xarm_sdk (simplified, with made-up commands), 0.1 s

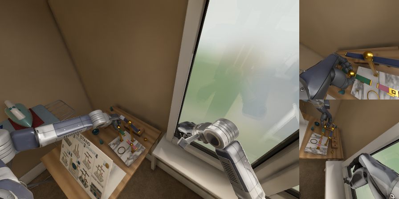R 423 -120 1054, 0 0 -100, 91 42 0, 11, tips 15 29 124, 15 65 125, 6 43 74, -10 40 66, -22 39 60. L 565 248 935, 0 -12 -99, -99 -12 1, 18, tips 16 -29 124, 23 -63 126, 6 -61 125, -10 -43 56, -22 -42 51. Base. Head 4 39. Camera 118 8 1545, 77 6 -63, 7 -100 0
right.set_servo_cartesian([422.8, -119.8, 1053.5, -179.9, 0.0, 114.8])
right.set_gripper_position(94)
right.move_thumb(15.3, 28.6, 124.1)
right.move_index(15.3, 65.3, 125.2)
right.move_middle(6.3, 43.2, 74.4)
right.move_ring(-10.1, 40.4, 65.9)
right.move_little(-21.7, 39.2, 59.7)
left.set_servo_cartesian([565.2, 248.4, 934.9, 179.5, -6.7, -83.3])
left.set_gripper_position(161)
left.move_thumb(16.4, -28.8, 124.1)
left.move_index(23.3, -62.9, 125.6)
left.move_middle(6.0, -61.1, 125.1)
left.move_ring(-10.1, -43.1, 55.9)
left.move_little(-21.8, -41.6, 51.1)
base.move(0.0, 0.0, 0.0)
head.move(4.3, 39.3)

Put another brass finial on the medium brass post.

right.set_servo_cartesian([423.9, -120.4, 1052.9, -179.9, 0.0, 114.8])
right.move_thumb(15.4, 28.8, 124.2)
right.move_index(15.6, 64.6, 125.1)
right.move_middle(6.1, 43.4, 73.8)
right.move_little(-21.0, 39.3, 59.1)
left.set_servo_cartesian([566.3, 248.9, 935.0, 179.9, -7.2, -88.8])
left.set_gripper_position(152)
left.move_thumb(16.4, -27.8, 124.1)
left.move_index(23.3, -63.9, 125.6)
left.move_middle(6.0, -62.1, 125.1)
left.move_ring(-10.0, -42.7, 55.9)
left.move_little(-21.2, -40.8, 51.4)
